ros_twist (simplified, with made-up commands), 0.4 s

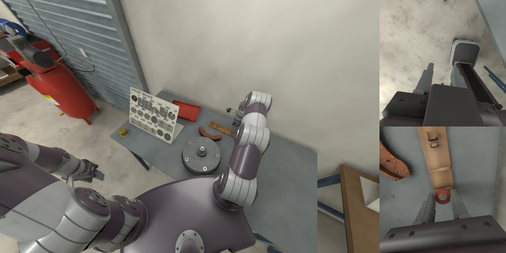R 462 -473 73, 1 3 -100, 71 -71 -1, 35. L 266 361 236, 1 0 -100, -6 -100 0, 40. Base. Camera 13 -19 842, 57 -15 -81, -25 -97 0

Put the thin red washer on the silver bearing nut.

right_twist: {linear: {x: -0.053, y: 0.094, z: 0.048}, angular: {x: -0.08, y: 0.04, z: 0.00}}
right_gripper: {position: 0.020}
left_twist: {linear: {x: 0.000, y: -0.002, z: 0.001}, angular: {x: 0.00, y: 0.00, z: 0.00}}
left_gripper: {position: 0.040}
cmd_vel: {linear: {x: 0.000, y: 0.000}, angular: {z: 0.000}}
